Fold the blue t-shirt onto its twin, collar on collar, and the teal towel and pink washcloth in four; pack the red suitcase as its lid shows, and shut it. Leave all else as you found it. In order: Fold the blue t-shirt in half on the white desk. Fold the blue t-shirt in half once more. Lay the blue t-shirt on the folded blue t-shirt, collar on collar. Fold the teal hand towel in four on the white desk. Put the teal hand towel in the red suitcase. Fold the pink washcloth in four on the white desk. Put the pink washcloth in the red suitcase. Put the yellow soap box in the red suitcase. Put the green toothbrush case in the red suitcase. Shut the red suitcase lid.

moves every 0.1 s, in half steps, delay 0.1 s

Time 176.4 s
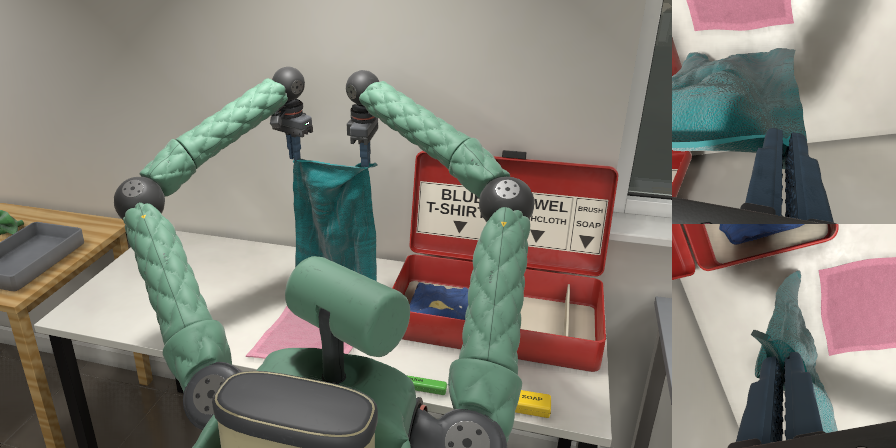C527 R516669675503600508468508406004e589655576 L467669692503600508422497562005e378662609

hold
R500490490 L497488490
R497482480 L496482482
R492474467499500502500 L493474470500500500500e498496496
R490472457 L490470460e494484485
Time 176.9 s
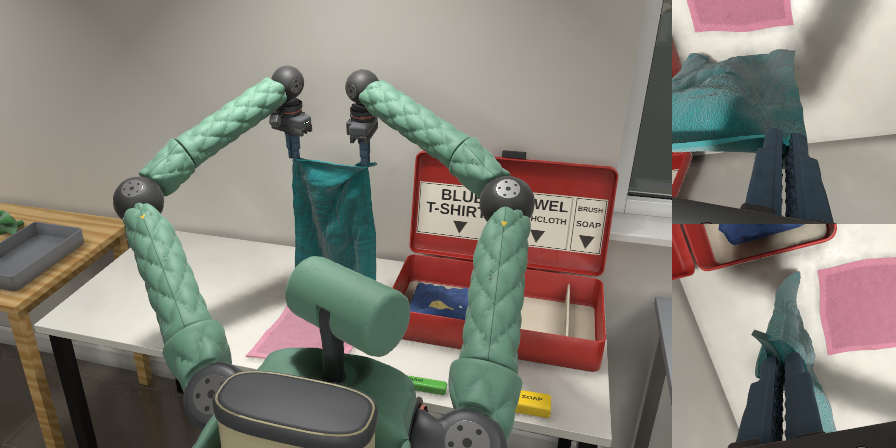C527 R515667673503600508468508406004e590653575 L466667690502600508422497562005e377661607

R487476450 L486472452e488476476
R486482449 L486480449497500500500e486484479
R486486449497498500500e501484488 L486488449496500502500e484496485
R486490449496498502500e499474482 L486492449496500502500e484492485
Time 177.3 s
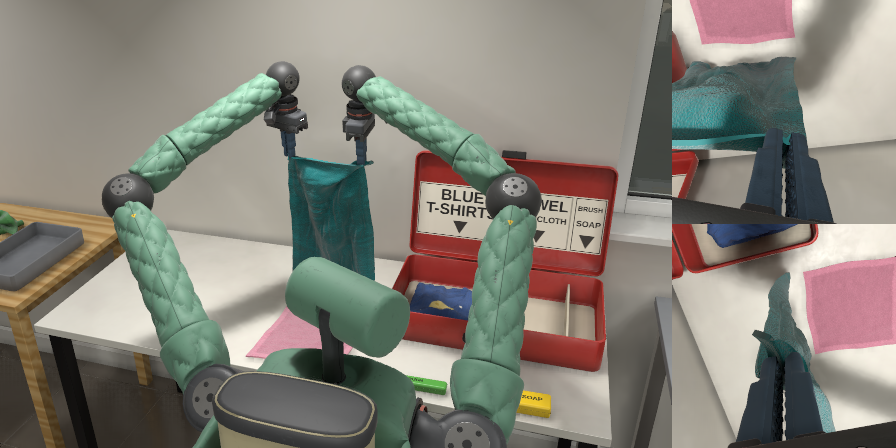C527 R512663664502600507468508405004e592650572 L463663680503600507422498562005e372657601

R487492448493500502500e502480484 L484492448495500504500e482484477
R486492445e505494494 L484490445493500502500e484488478
R486492445496500502500e506502499 L485492446e482500487
R487494448494500501500e504504501 L486496449494500501500e481508488
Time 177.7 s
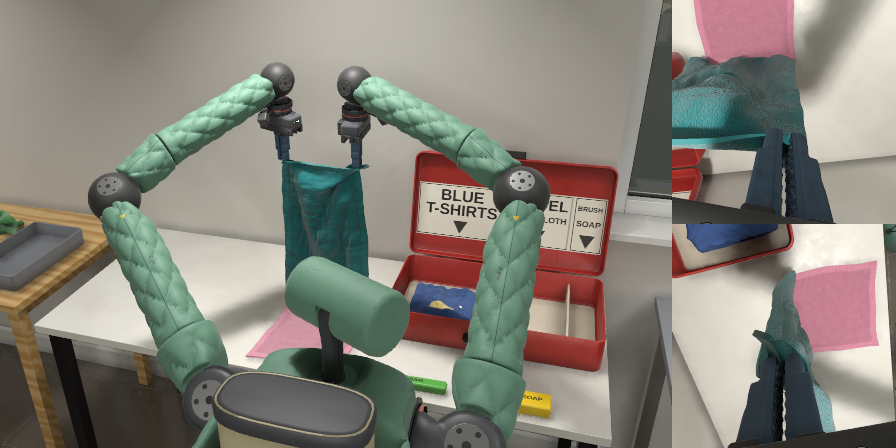C527 R509662654501600504468504405004e595645567 L459662670501600503421499562005e366654595

R486496449493500502500e503502500 L486496449494502501500e483496482
R484496448 L484494448496502502500e484486475
R486494445496500502500 L484492445496500502500e482490477
R486492445496498502500 L486492445496500502500e484502485
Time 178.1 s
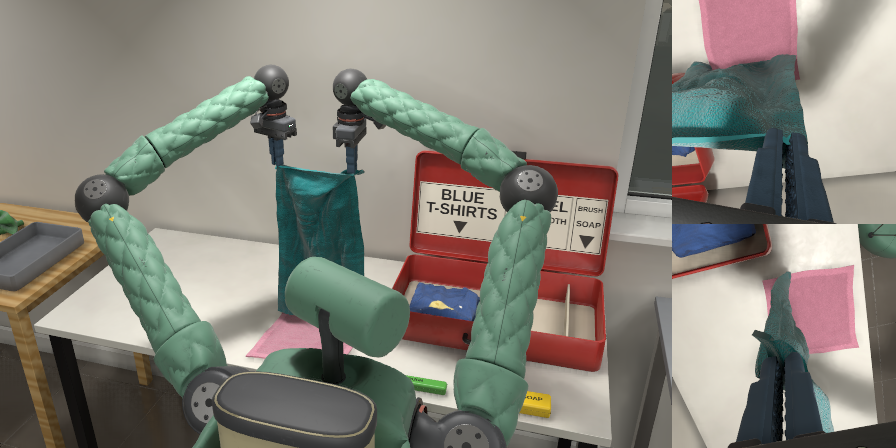C527 R505662644500600501468500405004e598643564 L456662660500600500422500563005e361652589

R487494448494498501500 L487494448496500502500e484508491
R486496449494500501500 L484494451496500502500e482510491
R485494446494500501500 L484494448494500501500e482510491
R485494444496500502500 L484494445494500501500e482510491
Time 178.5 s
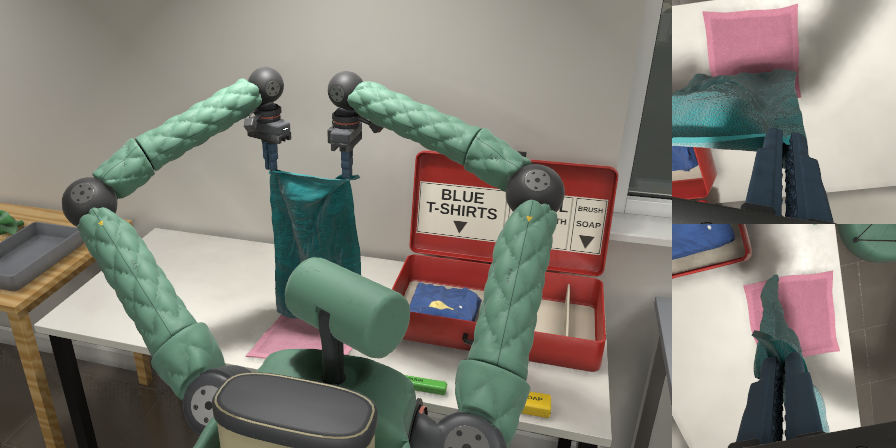C527 R502661633499600497468497405004e600642562 L453661650499600498422501562005e356654585

R486494445496500502500 L485494444496500502500e482510491
R486494445496500502500 L485492446496500502500e482510491
R487494448494500501500 L486494449496500502500e484510491
R487494450494500501500 L484496451496500502500
